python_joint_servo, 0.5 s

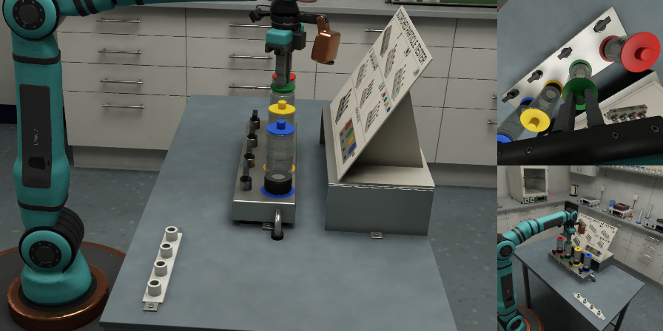R joints -36 -2 89 0 93 26, 525 332 232, 0 0 -100, -16 99 0, 16. Base. Camera 1332 -956 753, -51 74 -44, 81 58 2
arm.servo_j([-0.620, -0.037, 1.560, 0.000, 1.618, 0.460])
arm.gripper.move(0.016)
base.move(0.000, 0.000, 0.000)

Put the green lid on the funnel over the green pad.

arm.servo_j([-0.621, -0.040, 1.590, 0.000, 1.590, 0.460])
arm.gripper.move(0.000)
